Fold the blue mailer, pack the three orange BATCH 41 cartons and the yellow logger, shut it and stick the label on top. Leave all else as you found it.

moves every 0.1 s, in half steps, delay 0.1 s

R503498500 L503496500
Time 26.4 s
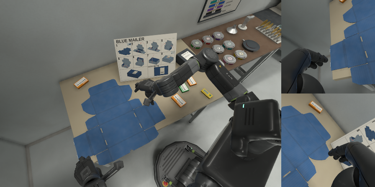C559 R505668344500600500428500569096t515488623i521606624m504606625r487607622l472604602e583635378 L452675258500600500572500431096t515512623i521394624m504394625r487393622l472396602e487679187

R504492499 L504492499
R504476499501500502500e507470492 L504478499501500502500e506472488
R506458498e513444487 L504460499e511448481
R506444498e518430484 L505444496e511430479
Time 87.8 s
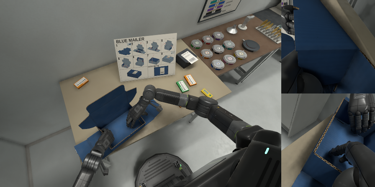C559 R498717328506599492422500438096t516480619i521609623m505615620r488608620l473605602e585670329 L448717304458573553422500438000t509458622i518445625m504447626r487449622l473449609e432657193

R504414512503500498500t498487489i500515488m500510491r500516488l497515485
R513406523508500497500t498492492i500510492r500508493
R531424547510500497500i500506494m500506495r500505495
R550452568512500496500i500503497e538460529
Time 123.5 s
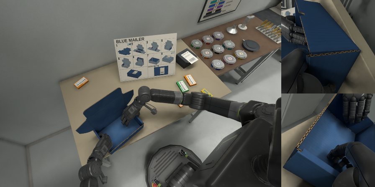C559 R488717329500600505423503436081t515500625i521597626m504596625r487591621l472592608e581676342 L446712295454573550424497435004t515461622i521442624m504442625r487442622l473442609e466652186

Lt503477490l500502499
Lm501513494
Li500511496r501506497
L500508503t503479491i500510497m501512495
L500514503t503480492
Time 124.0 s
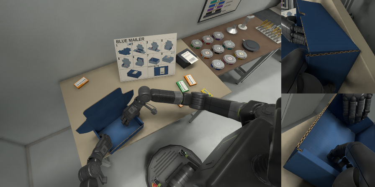C559 R488717329500600505423503436081t515500625i521597626m504596625r487591621l472592608e581676342 L446713295455573551424498435004t515461622i520442624m504443625r488443622l472443609e466652185

L500520503t503481492i500509497m501511495r500504498
L500526503496500501500t503482493i500508497l501501500
L500532503494500502500t503480492i500509497m500508497r500503499l500501500
L500534503494500502500
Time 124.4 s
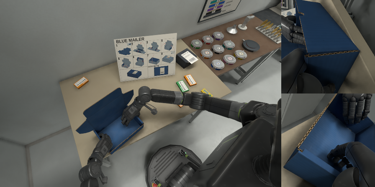C559 R488717329500600505423503436082t515500625i521597625m503596625r487591621l472592608e581676342 L446713295454572551424497435004t514462622i521443624m505443625r487443621l472443609e466653186

L498534501494500502500
L498536501494500502500
L498536501492500503500
Lt505481492i499508497
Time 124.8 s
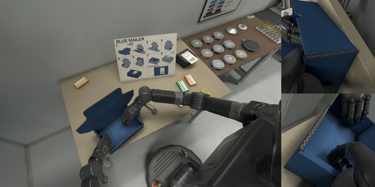C559 R488717329500600505423503437082t515500625i520597625m503596625r487591621l472592608e581676342 L446714295452572550424495435004t513462622i521443624m505443625r487443621l472444609e466653186

L498534501494500502500
hold
Lm500507497
hold
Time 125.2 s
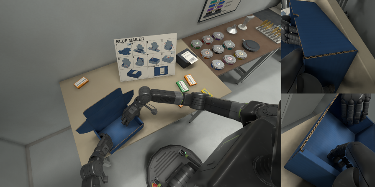C559 R488717329500600505423503437082t515500625i521597625m503596624r487591621l472592608e581676342 L446714295451572548424492435004t513462622i520443624m505443625r487444621l472444609e466653187

hold
R501506502500500497500 L498516501498500501500
R505498504500500500500 L502502503500500500500
R518498514500502500500 L514500517500502500500
R532496525t500498500m501501501r500506500l500506498 L527500532e495510519
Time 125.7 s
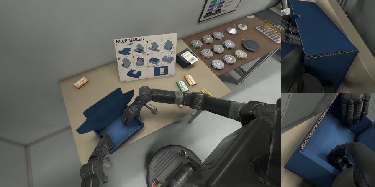C559 R489717330499600504423502437081t515500625i521596626m504595625r487591621l472592608e582677342 L446714295452573548424492435004t513462622i520443624m504443625r488444621l472444609e465652187

R545498536502502499500t500497500 L543502542501504502500
R548498539500504500500 L548502546500504500500
R549498538500504500500 L548502546500504500500
R548500536500504500500 L547502544500504500500
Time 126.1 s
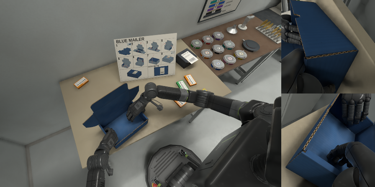C559 R497716337499600505421502439084t515497625i521596626m504597626r487596621l473595607e590678346 L453713304453573550423492437004t514462622i520443624m504443625r488444621l472444609e465656192

R548500539500504500500 L547502544500504500500
R548500539500504500500 L548502546500504500500
R548500539499504498500 L546502546498504501500
R548500539499504498500 L546502546500504500500t503480492
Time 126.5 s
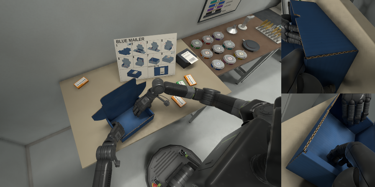C559 R507716344499600505419502441084t515497625i521596626m504596626r487596621l473596607e600679349 L462714313454573551421493439004t514462622i520443624m504443625r488444621l472444609e465662199

R549500540500504500500 L546502546500504500500
R549500538500504500500 L547502544500504500500
R544500534m499500500 L544502540500504500500
R537500527502502499500 L536502533500504500500
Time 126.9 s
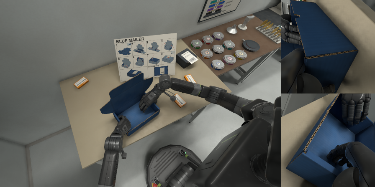C559 R516716352500600505418502443085t515497625i521596626m504597626r487596621l473596607e609678352 L470714321455573552419492441004t513462622i520443624m504443625r488444621l472444609e467668207

R521500517502502499500 L522502521
hold
R503500500
hold
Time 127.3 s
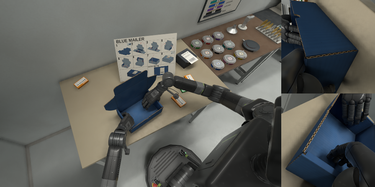C559 R521716356500600505417503444084t515497625i521596626m504596625r487596621l473596607e613678353 L475714326456573553418493443004t513462622i520443624m504443625r488444621l472444609e468670212

hold
hold
R500474500t500498500i500502500m500502500r500502500l499503499 L503518500t502485495i500506498m500506498
R500444500m501502500 L506530501t501495498i500502499m500502499r500501500
R500416500 L504532499498500501500t501500500i500499500m500499500r500499500l500499500
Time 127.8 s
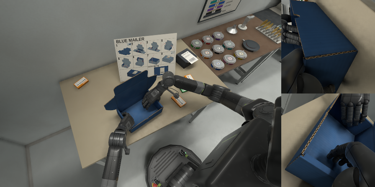C559 R521715356500600505417503444085t515497625i521597626m504597626r487597621l473596606e613677353 L475714327456572553418493443004t513463623i520443624m504443625r488444621l472444609e468671212

R502406503 Lt501500500i500498500m500498500r500498500l500498500
R514406512497500500500 Lt501500499i500497500m500497500r500497500l500497500
R533418523497498500500 L500520497t501500499i500497500m500497500r500497500l500497500
R560452535497498500500 L500512497t502504500i500493501m500492500r500493500l500493500
